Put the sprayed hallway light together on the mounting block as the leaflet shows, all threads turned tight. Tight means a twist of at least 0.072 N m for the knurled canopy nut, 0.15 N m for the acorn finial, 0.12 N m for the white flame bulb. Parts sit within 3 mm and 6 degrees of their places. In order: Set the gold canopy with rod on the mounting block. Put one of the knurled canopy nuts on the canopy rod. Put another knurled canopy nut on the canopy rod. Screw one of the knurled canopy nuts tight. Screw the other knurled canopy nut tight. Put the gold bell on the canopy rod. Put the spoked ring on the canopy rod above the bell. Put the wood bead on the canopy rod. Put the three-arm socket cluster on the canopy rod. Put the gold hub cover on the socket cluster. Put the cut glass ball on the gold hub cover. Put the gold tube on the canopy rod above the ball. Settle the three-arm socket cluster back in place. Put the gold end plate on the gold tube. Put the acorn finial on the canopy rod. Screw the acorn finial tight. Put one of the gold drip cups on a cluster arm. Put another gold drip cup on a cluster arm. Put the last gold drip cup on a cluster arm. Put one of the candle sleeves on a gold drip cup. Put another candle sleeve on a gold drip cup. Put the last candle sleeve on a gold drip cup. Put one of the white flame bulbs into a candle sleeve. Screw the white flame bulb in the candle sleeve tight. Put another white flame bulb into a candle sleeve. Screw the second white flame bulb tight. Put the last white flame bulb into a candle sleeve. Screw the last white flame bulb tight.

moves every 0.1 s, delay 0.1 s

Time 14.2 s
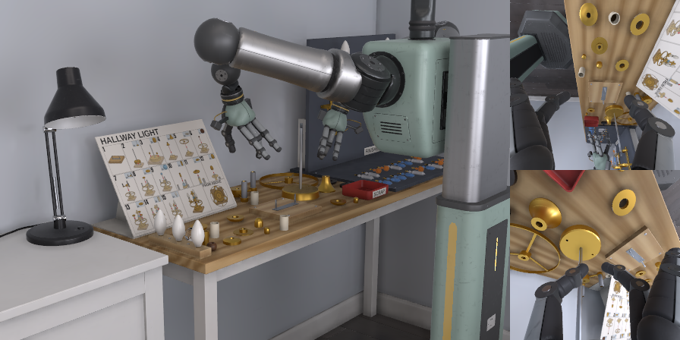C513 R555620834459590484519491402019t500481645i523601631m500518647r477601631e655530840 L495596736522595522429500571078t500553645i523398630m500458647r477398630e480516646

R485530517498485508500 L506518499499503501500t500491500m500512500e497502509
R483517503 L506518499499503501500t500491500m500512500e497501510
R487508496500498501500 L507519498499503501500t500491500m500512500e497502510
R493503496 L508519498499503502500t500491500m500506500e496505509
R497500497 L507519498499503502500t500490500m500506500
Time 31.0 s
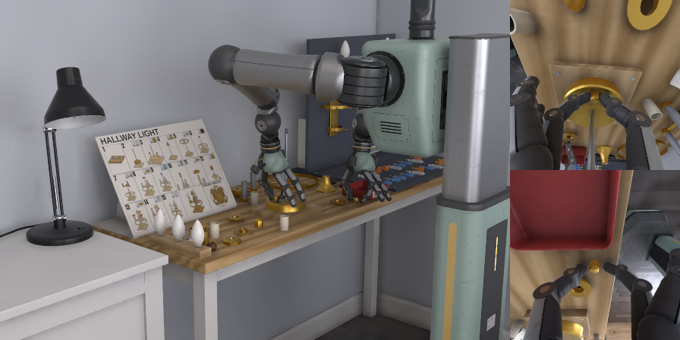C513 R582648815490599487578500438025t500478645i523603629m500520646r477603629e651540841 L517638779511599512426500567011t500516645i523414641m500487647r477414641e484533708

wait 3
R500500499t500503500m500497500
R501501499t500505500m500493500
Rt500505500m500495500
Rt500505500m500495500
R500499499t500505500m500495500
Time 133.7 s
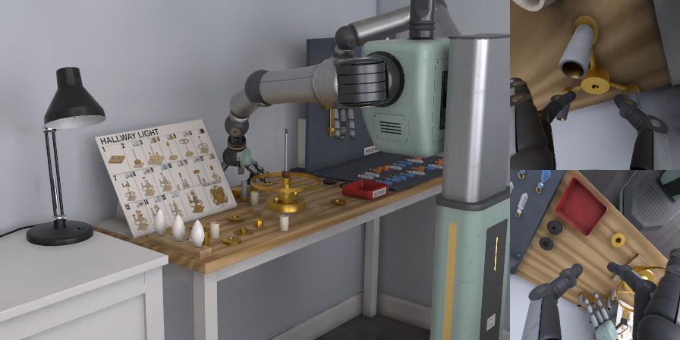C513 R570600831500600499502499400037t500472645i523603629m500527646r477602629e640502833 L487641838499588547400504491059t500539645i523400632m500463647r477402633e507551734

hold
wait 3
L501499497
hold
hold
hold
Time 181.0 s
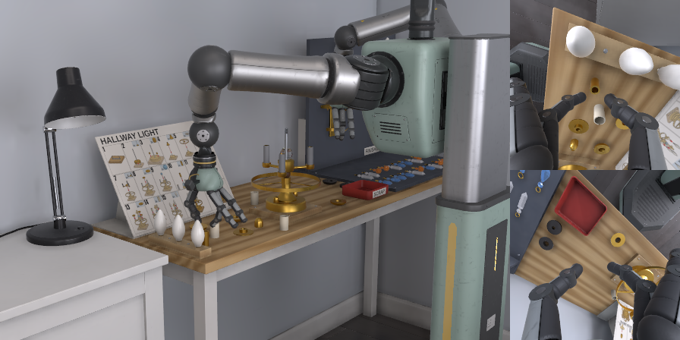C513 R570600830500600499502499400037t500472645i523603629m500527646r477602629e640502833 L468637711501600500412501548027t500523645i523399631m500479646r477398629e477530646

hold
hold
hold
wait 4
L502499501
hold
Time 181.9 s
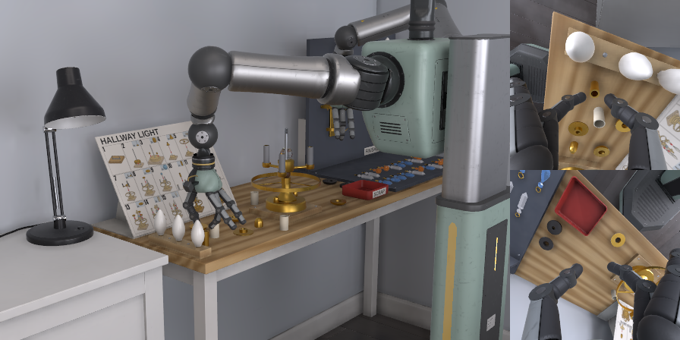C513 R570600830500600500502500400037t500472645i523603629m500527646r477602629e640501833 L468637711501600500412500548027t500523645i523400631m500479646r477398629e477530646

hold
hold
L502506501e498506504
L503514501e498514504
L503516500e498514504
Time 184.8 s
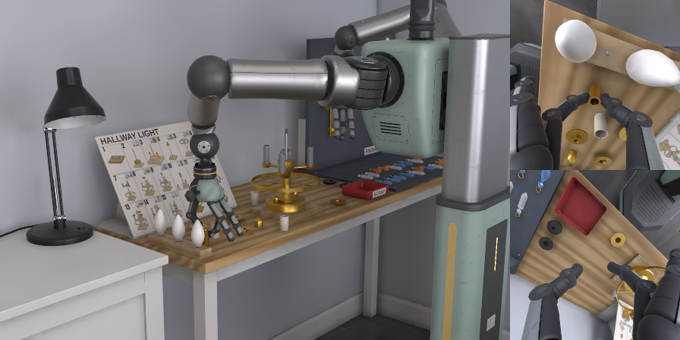C513 R570600830500600500502500400037t500472645i523603629m500527646r477602629e640501833 L469641712500600500412500548012t500515644i523412640m500486646r477411640e477534647

L521469527i500505503r500507504
L528465538i500505502r500507504e496482533
L532462544e498475542
L535461545i500503501r500503501e502467547
L535460545i500503502e506466548
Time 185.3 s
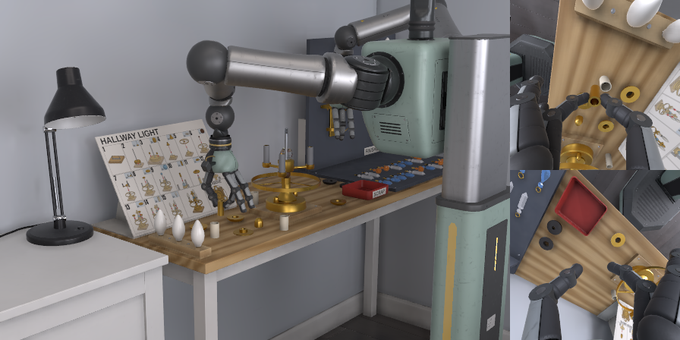C513 R570600831500600500502500400037t500472645i523603629m500527646r477602629e640501833 L482623730500600500412500548012t500515644i523419644m500486646r477420645e476522664

L535459545e511464547
L534460545r500501500e514467546
L534461545e518469545
L534460545e524466544
L534461544i500499499e526470541
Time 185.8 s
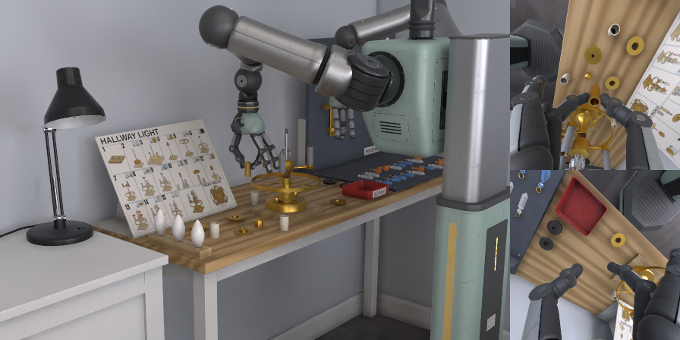C513 R570600831500600500502500400037t500472645i523603629m500527646r477602629e639501833 L500602754500600499412500547012t500515644i523422645m500486646r477422645e485503689

L534461544e530471539
L534460545501500499500e535471539
L532461543i500501500e536476536
L529466538e534483532
L525471532e535483527
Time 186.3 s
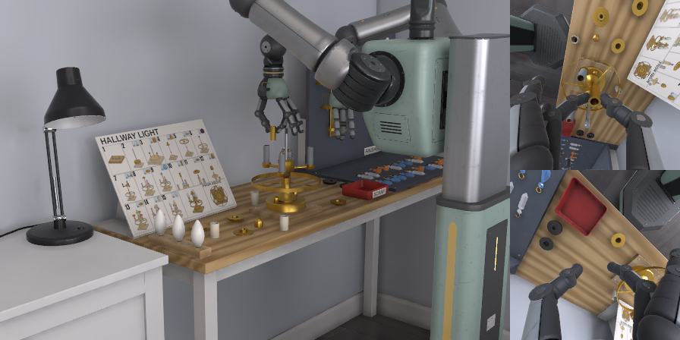C513 R570600831500600499502499400037t500472645i523603629m500527646r477602629e640501833 L518581778500600500412501547012t500515644i523422645m500486646r477422645e504489708

L518481522e527487519
L511492513
L505498506
L502499502
hold
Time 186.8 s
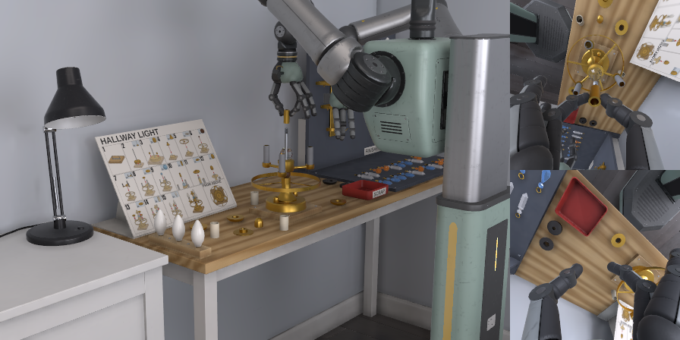C513 R570600831500600499502499400037t500472645i523603629m500527646r477602629e639501833 L525575788501600500412501547012t500515644i523423645m500486646r477422645e512486714

hold
hold
hold
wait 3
L499500497
hold
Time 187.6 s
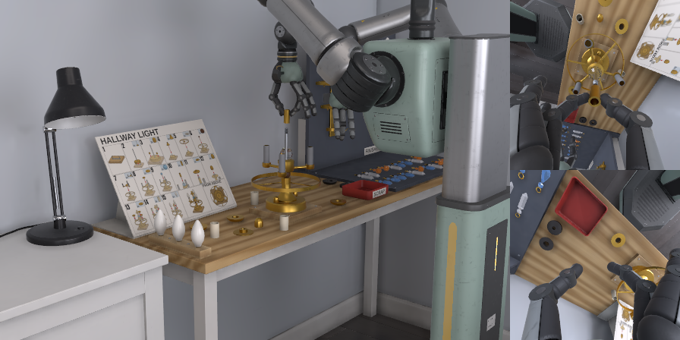C513 R570600831500600499502499400037t500472645i523603629m500527646r477602629e640501833 L525575788501600500412501547012t500515644i523423645m500486646r477422645e511486714

hold
hold
L500504498500500499500
L499510497499500498500
L498511497
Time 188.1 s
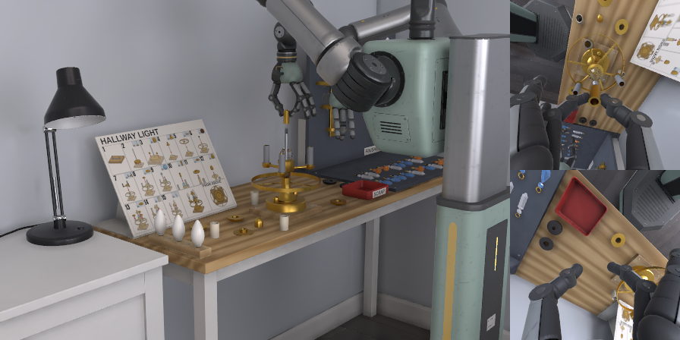C513 R570600831500600499502499400037t500472645i523603629m500527646r477602629e640501833 L525576788502600500412502547012t500515644i523423645m500486646r477422645e510487714

L499508498
hold
hold
hold
hold
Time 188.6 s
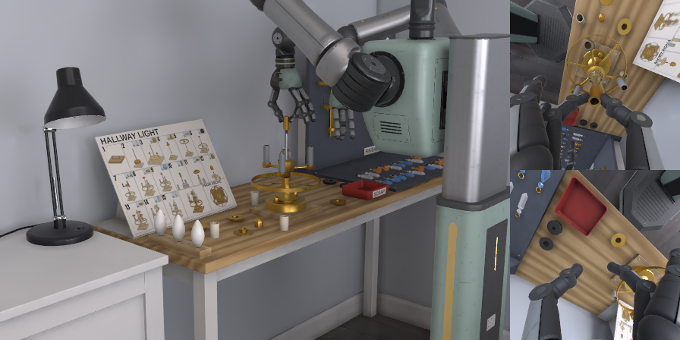C513 R570600831500600499502499400037t500472645i523603629m500527646r477602629e640501833 L524579787502600499412503547012t500515644i523423645m500486646r477422645e509489715

L500500499
hold
hold
L500499498
L500504498
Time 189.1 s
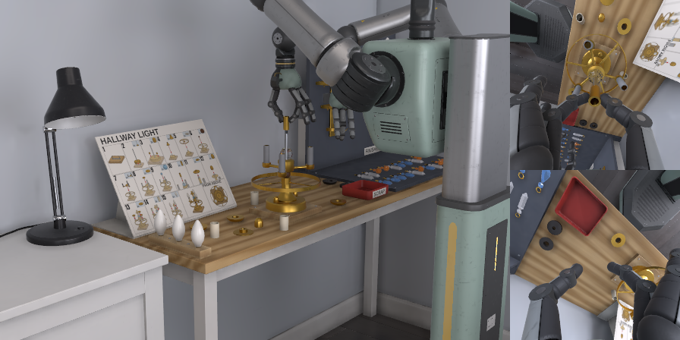C513 R570600831500600499502499400037t500472645i523603629m500527646r477602629e640501833 L524580788502600499412503547012t500515644i523423645m500486646r477422645e509489715

L500512498
L500519498
L500522499
L500522498
L500517498
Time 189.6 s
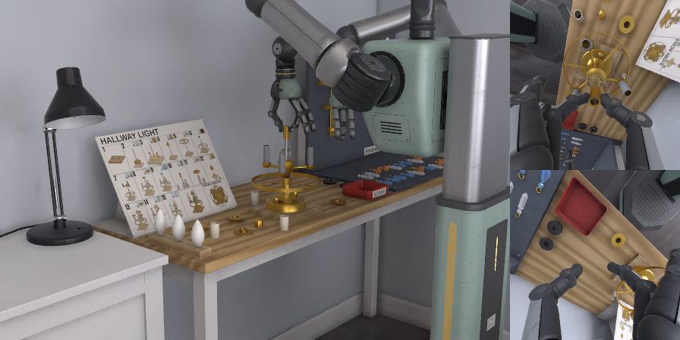C513 R570600831500600499502499400037t500472645i523603629m500527646r477602629e640501833 L524589788502600499412503547012t500515644i523423645m500486646r477422645e507494717

L500512497
L500509498
L500505498
L500502498
hold
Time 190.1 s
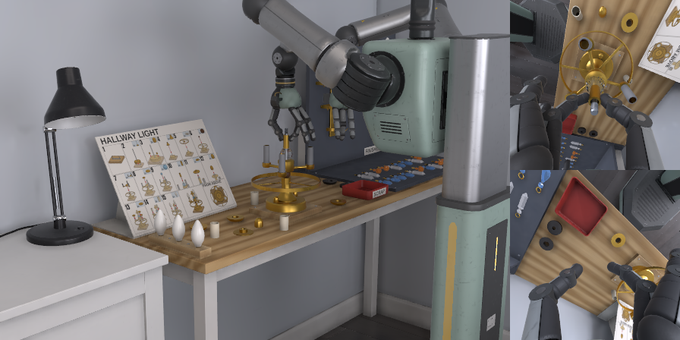C513 R570600831500600499502499400037t500472645i523603629m500527646r477602629e640501833 L524594788502600499412503547012t500515644i523423645m500486646r477422645e506496718

hold
Lt500495498m500506498
L500498498t500499500m500501500
Lt500501500m500499500
L500497498t500501500
L500488498
L499479498500501500500i500498499r500498499e507488496
L495484495500507500500
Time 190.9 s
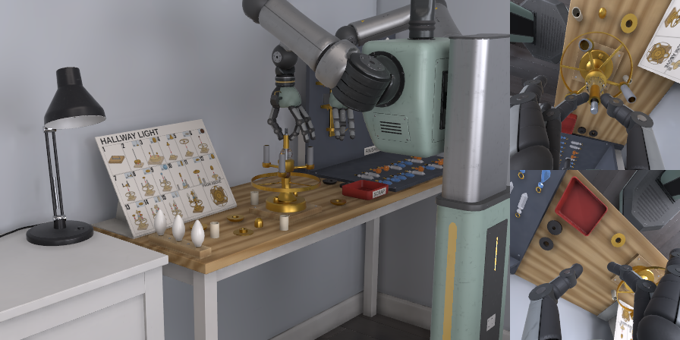C513 R570600831500600499502499400037t500472645i523603629m500527646r477602629e640501833 L524590788502600499412503548016t500517645i523422645m500484646r477422645e507494717

L488499493500514501500t500501500i500492496r500492496
L480525490501523501500i500485491m500499500r500485492
L474547488501530501500i500484490r500484490
L473555486501531501500t500501500i500485490r500488492
L476551487501528501500i500490493r500490493e488520503
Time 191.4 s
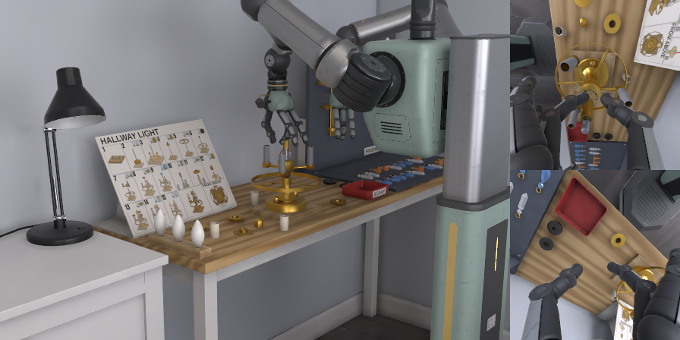C513 R570600831500600499502499400037t500472645i523603629m500527646r477602629e639501833 L515602783501600499436501577017t500518645i523407636m500483646r477407636e502498715

L482542489501522500500e489520503
L488532492501516500500i500496497r500496496e487524502
L493525495501509501500e490522503
L495525495i500499499m500498501r500502502
L496530495m500496501r500505505
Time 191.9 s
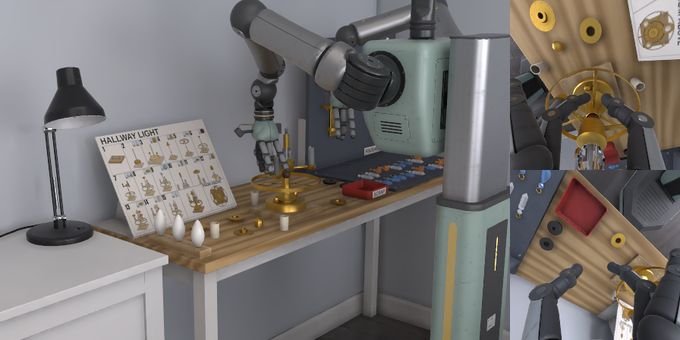C513 R571599831500600499502499400037t500472645i523603629m500527646r477602629e640501833 L508618781502600498462502593013t500518645i523397629m500488645r477392624e498507717

L495530494m500492502r500508507e490522500
L494524492m500488502r500508508
Lm500487502r500508508
L496506490m500486502r500506506
L497503490504503499500m500486503
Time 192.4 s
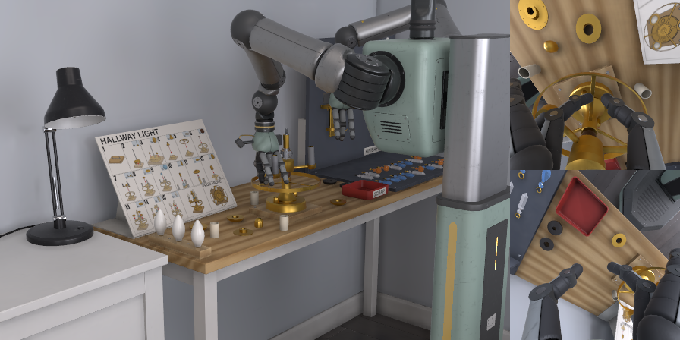C513 R570600831500600499502499400037t500472645i523603629m500527646r477602629e639501833 L508626782499600497460502592012t500518645i523398629m500489645r477397629e498512720

Lm500484503
Lm500483503
Lt500499500m500491502r500502501
Lt500495500m500496501r500501500
Lm500497501r500499499
Lt500495500
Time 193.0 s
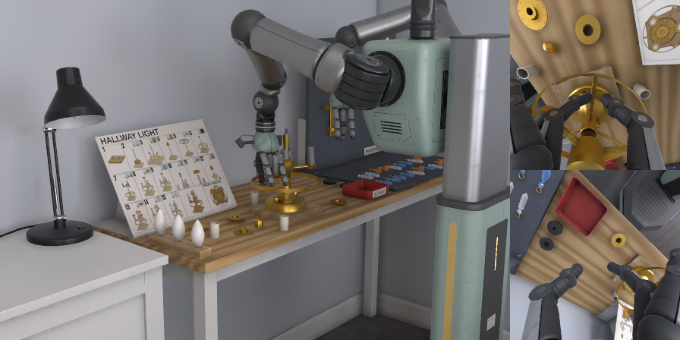C513 R570600831500600499502499400037t500472645i523603629m500527646r477602629e639501833 L508626782498600497460502592009t500516645i523398629m500489646r477402632e498512720

Lt500495500m500497501r500496497
Lt500495500
Lt500495500
Lt500495500
Lt500499500m500499501
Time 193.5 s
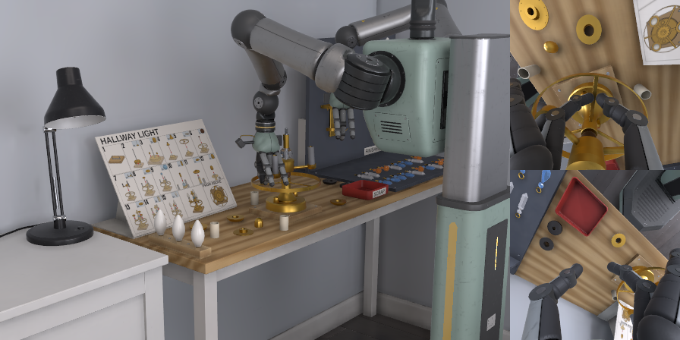C513 R570600831500600499502499400037t500472645i523603629m500527646r477602629e639501833 L508626782499600497460502592001t500509645i523398629m500491645r477399630e498512720

Lt500498499i500501501m500503499r500501500
Lt500497498i500505504m500506498r500503503
L495504492504506498500i500506505r500505504
L494503494504509498500t500495498i500506505m500505498r500506504
L494504495503510499500i500506505m500504498r500504503
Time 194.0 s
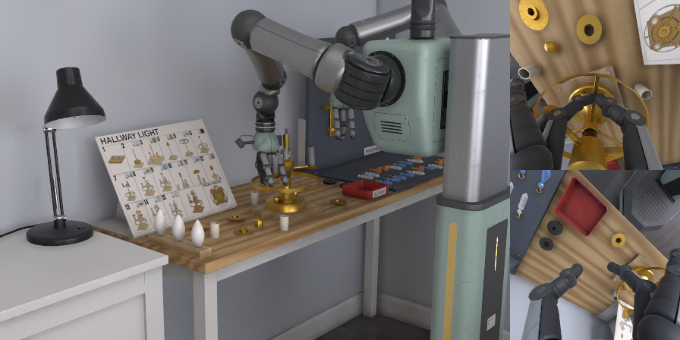C513 R570600831500600499502499400037t500472645i523603629m500527646r477602629e639501833 L508625782499600497463502593000t500509645i523402633m500496645r477401632e498512720

L494505495503508499500i500506504
L494504494t500492497m500505497r500501501
L494504493503504499500i500504502r500502502
L495504493503503499500t500491497i500505503m500506497r500503502
L495504492i500506503m500507496r500503502
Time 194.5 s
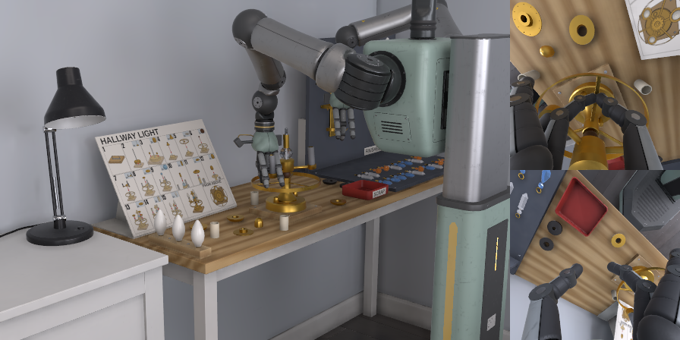C513 R570600831500600499502499400037t500472645i523603629m500527646r477602629e639501833 L508625783499600498470502595000t500509645i523410638m500496645r477404635e499512721

Lt500490496i500506503m500509495r500503502
Lt500489495i500506503m500510494r500505503
hold
Lt500494497i500497499m500505497r500501500
L495503492t500503499i500486492m500496500r500493495
Lt500508500i500486491m500490501r500491493
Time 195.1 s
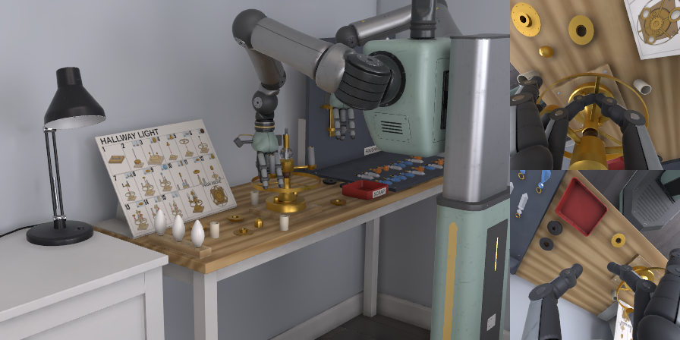C513 R570600831500600499502499400037t500472645i523603629m500527646r477602629e639501833 L508625783499600498470502595000t500508645i523417642m500495645r477412640e498512721

L495501492t500508500i500487491m500488501r500492495
L495492491i500490492m500487502r500493495
L495480490i500494495m500486502r500492494
L492466487m500484503r500494494
L487455481i500498498m500482503r500492493
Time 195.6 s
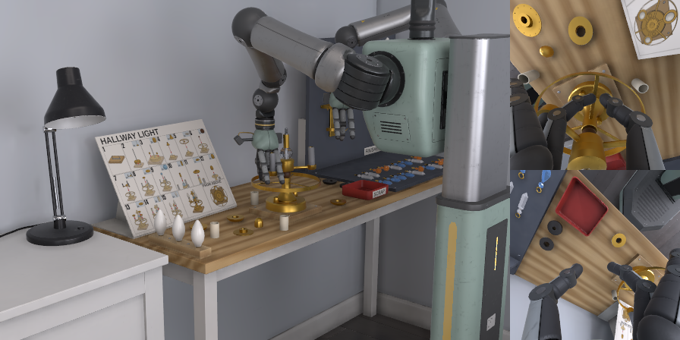C513 R570600831500600499502499400037t500472645i523603629m500527646r477602629e639501833 L508623784498600498469501595005t500516645i523399630m500494644r477402634e499510720

L476451469m500480503r500492493
L464452457m500478503r500492492
L500501495501502498500t500498500m500479503 B500500500
Lr500492492
R499498497 Lm500486502r500493493
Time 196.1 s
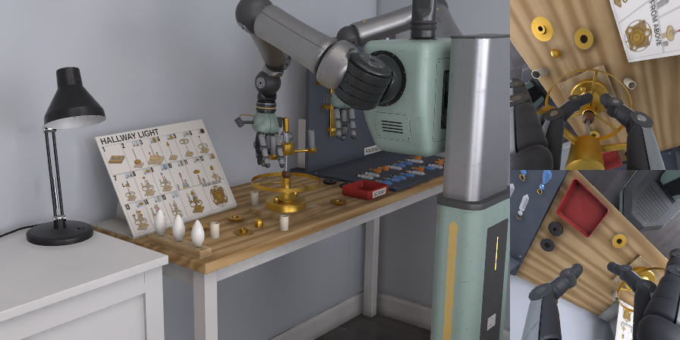C513 R570599831500600499502499400037t500472645i523603629m500527646r477602629e639501833 L507612784492600497465500594016t500516645i523399631m500483647r477396627e501503718

Lr500495495
Lm500490501r500495495
Lm500492501
L498498493m500493501r500499499
L498499494502502496500m500494501r500501501
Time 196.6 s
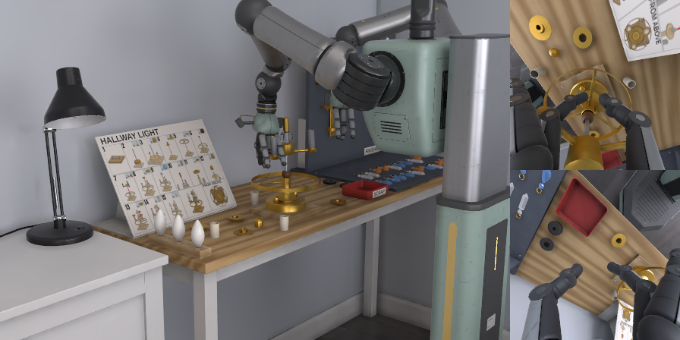C513 R570600831500600499502499400037t500472645i523603629m500527646r477602629e640501833 L507612784494600499467499594015t500515645i523399631m500482647r477391622e501503718

L499499494502502495500m500495501r500503502
L499499495m500496501r500503503
L499500495501502495500m500497501
L500500495502502495500m500498500r500500499
L500500496502502496500m500498500r500501500
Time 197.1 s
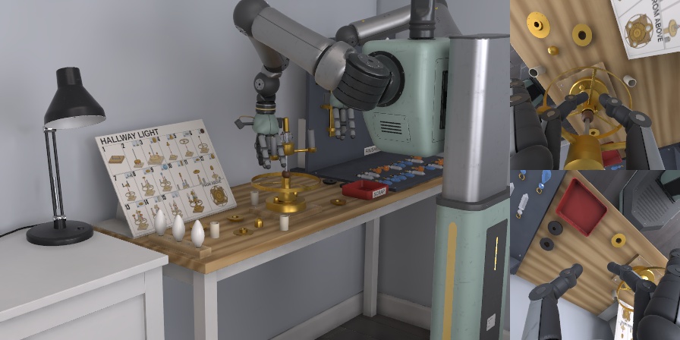C513 R570599831500600499502499400037t500472645i523603629m500527646r477602629e640501833 L507612784497600500467499594014t500515645i523399631m500483648r477395627e499504717

Lm500498500r500501500
L499500496501502497500m500499500r500496497
hold
R500499498 Lm500499500
L499499496m500499500r500501501
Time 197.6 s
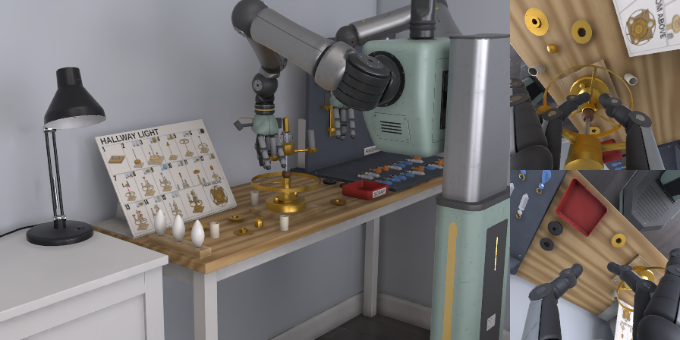C513 R570599831500600499502499400037t500472645i523603629m500527646r477602629e640501833 L508613784499600500468499595011t500515645i523399630m500486647r477394626e499505717

Lr500503503
Lr500503503
Lr500503503
Lm500497501
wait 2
Lm500495501
L499500497r500502502
L500501497m500494501
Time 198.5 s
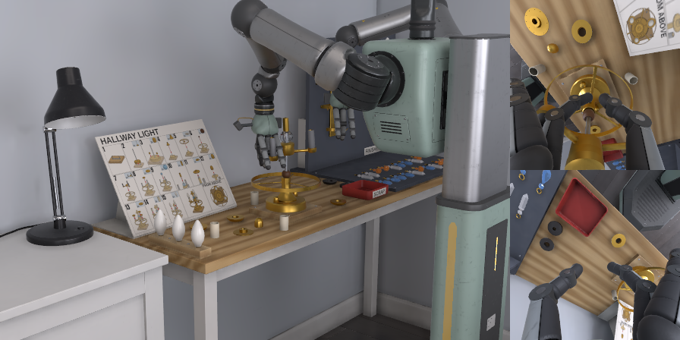C513 R570600831500600499502499400037t500472645i523603629m500527646r477602629e640501833 L508613784500600501468499595009t500515645i523399630m500489646r477396628e498505716

L500502498
L499504498m500493501r500504503
L499499498
L500499497
Lr500502502
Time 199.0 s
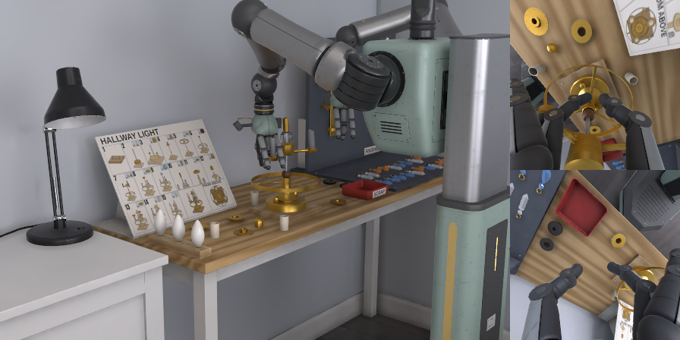C513 R570600831500600499502499400037t500472645i523603629m500527646r477602629e640501833 L508613784500600500468500595010t500515645i523399630m500487647r477399631e498505717

Lr500502502
hold
Lr500501501
L499499497
Lr500500501
Lr500500501
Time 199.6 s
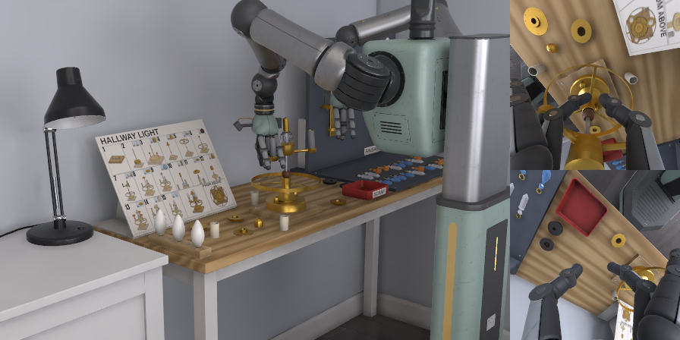C513 R570600831500600499502499400037t500472645i523603629m500527646r477602629e640501833 L508613784500600501468499595010t500515645i523399630m500488646r477397629e498505717

L500498497m500493502r500501501
Lr500501501
Lr500501501
L500498498
Lm500494501r500501501
Lr500502501
hold
Lr500502502
Lm500496500
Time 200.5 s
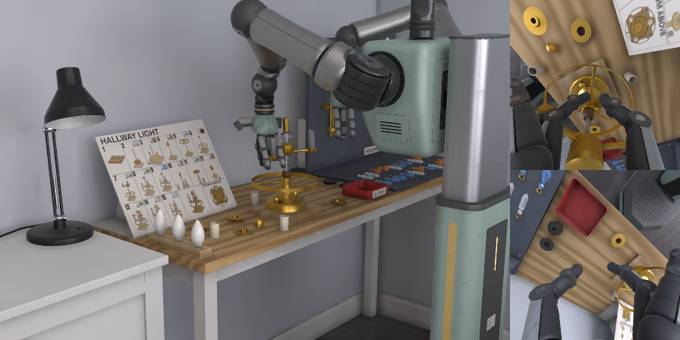C513 R570600831500600499502499400037t500472645i523603629m500527646r477602629e640501833 L508613785500600501468499595013t500515645i523398630m500485648r477398630e498505716

Lm500497500
Lm500497500
hold
L499498498r500503503
L499497498
L500497497501500499500
L500497497
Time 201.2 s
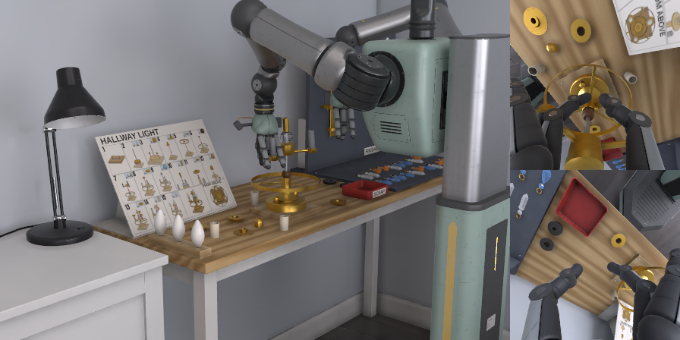C513 R570600831500600499502499400037t500472645i523603629m500527646r477602629e640501833 L508612785500600501469499595010t500515645i523398630m500487646r477397629e498505716

Lr500503502
hold
Lr500501500
Lr500499499
Lr500497498
Lr500497498
Lm500498500r500499499
Lm500498501r500500499
L500497498
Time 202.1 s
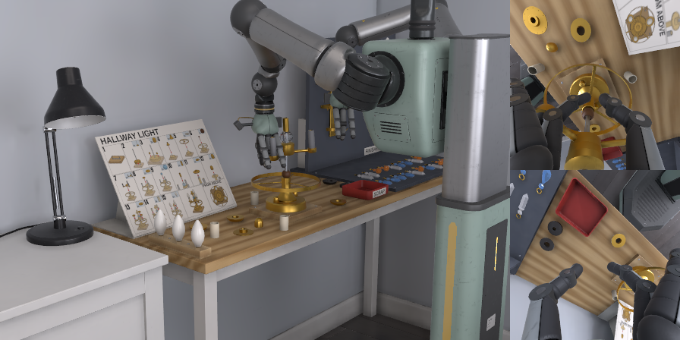C513 R570599831500600499502499400037t500472645i523603629m500527646r477602629e640501833 L508612785500600502468499595011t500515645i523398630m500486647r477399630e498505716

Lr500499499
Lm500499500r500500501
L500498498r500499500
Lm500499500
Lm500499500r500499499
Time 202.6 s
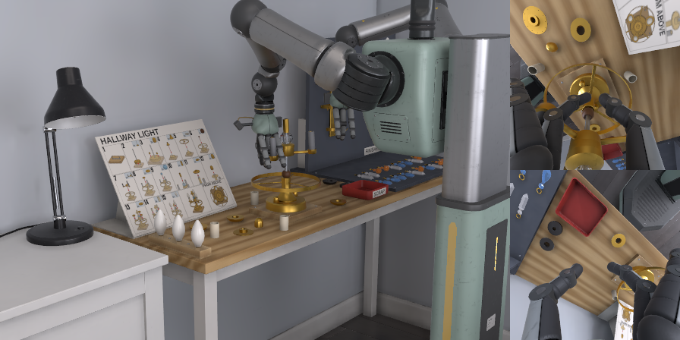C513 R570599831500600499502499400037t500472645i523603629m500527646r477602629e640501833 L508612785501600502469499595010t500515645i523398630m500487647r477397629e498505716

Lr500498498
Lr500498498
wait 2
Lm500497500
L500499498
hold
L500500498r500500499
L500500498
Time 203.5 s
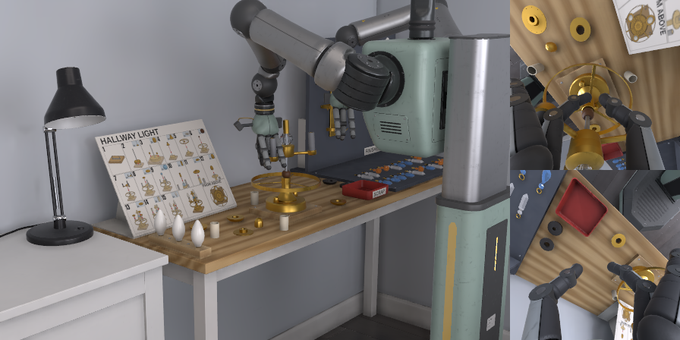C513 R570599831500600499502499400037t500472645i523603629m500527646r477602629e640501833 L508613785501600502469499595010t500515645i523398630m500487646r477395627e498505716

L500501498
L499502498m500497501r500501500
L500503498
L500502498m500496501r500499498
L500502498r500498497
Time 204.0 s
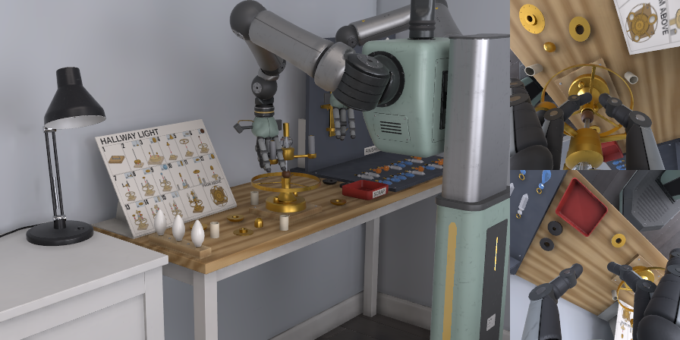C513 R570600831500600499502499400037t500472645i523603629m500527646r477602629e640501833 L508615785501600502469499595010t500515645i523398630m500488646r477399631e498506717

L500502498r500498497
L500503498r500498496
L500503498r500497495
L500502498r500496494
L500502498r500495493
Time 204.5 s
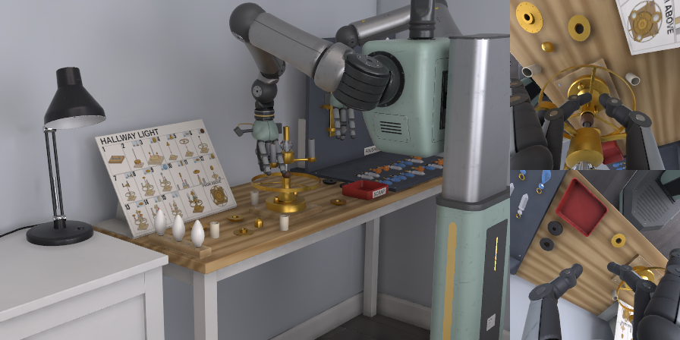C513 R570600831500600499502499400037t500472645i523603629m500527646r477602629e640501833 L508617785501600502469499595010t500515645i523398630m500488647r477399631e497508717

L500502498m500495501r500494493
L500502498r500494492
L500502498r500493491
L500503498r500493491
L500503498m500498500r500494492
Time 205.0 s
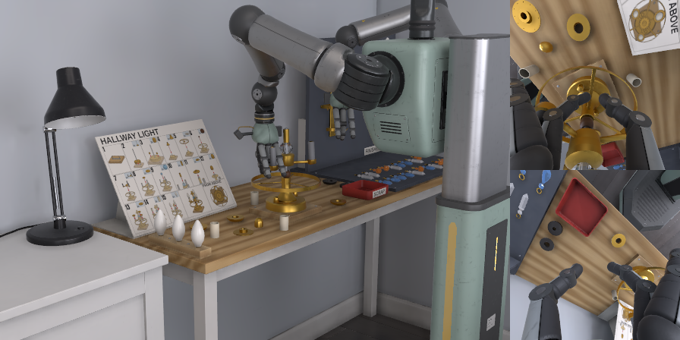C513 R570600831500600499502499400037t500472645i523603629m500527646r477602629e640501833 L508619785501600502468499595012t500515645i523398630m500486647r477396628e497509718

L500503498r500493491
L500502498r500493490
L500502498m500499500r500493490
L500502498r500494491
L500503498m500500499r500495492
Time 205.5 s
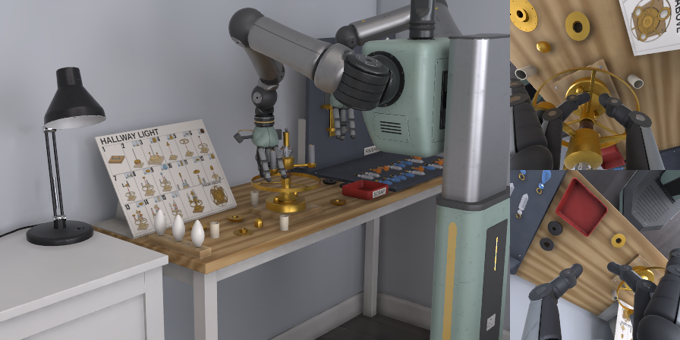C513 R570600831500600499502499400037t500472645i523603629m500527646r477602629e640501833 L508622785501600502468499595012t500515645i523398630m500485647r477392624e497511719

L500503498m500501500r500495493
L500502497r500496493
Lr500496493
Lr500496494
L500498498r500497494
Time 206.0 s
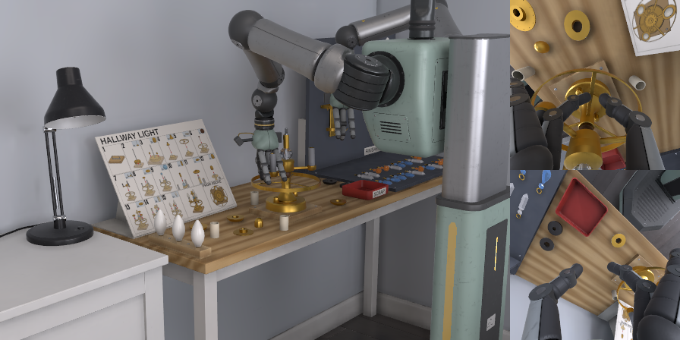C513 R570599831500600499502499400037t500472645i523603629m500527646r477602629e640501833 L508624785501600502468499595011t500515645i523398630m500487647r477391623e497512719

Lr500497495
L500498499r500497495
L501497500r500497495
L501497501r500497495
L500496501m500501500r500497495
L500495501r500499498
L500494501r500503503
L500494501r500503504
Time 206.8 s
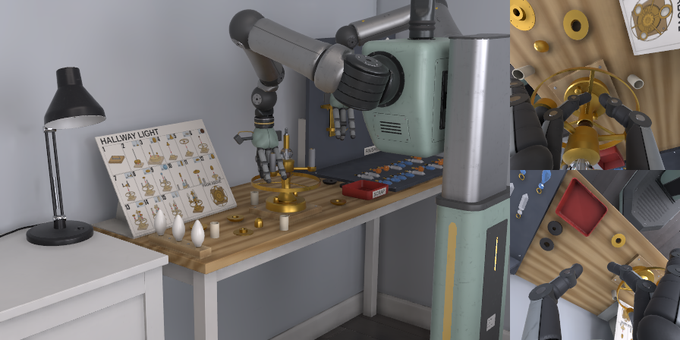C513 R570599831500600499502499400037t500472645i523603629m500527646r477602629e640501833 L508622786501600502468499595010t500515645i523398630m500487647r477392624e497512719

L500495501r500502502
L500495501r500502501
L500495501
L500494501r500501501
L499494501
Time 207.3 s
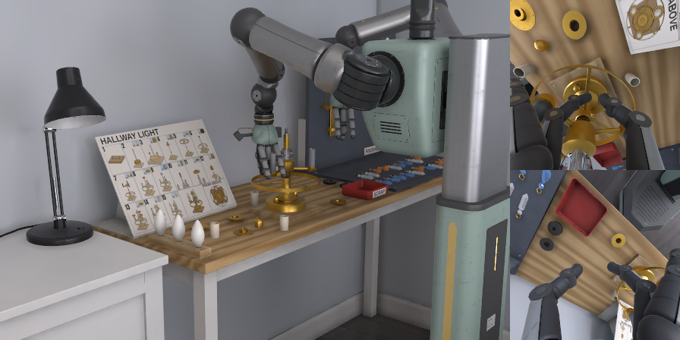C513 R570599831500600499502499400037t500472645i523603629m500527646r477602629e640501833 L508620787501600502469499595010t500515645i523398630m500487647r477398629e498511720

L499495501
L499495501
L500495501
L500495501
L500496500
